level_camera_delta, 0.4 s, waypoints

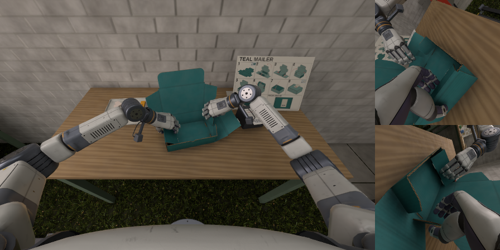R 126 504 482, -10 89 44, -97 0 -24, 27, tips 15 26 124, 21 68 125, 4 68 125, -12 69 121, -27 71 109. L -96 530 404, -2 96 28, -100 0 -6, 47, tips 15 -18 125, 20 -81 125, 3 -78 124, -12 -76 122, -28 -78 109. Base. Head 0 50. Camera 1366, 0 76 64, 100 0 0

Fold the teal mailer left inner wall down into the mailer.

R497525512500500500490t500505500i500495500m500494500r500494500l500494500 L500500501500500500497t500499500i501501500m500499500r500500500l500500500 B500499500
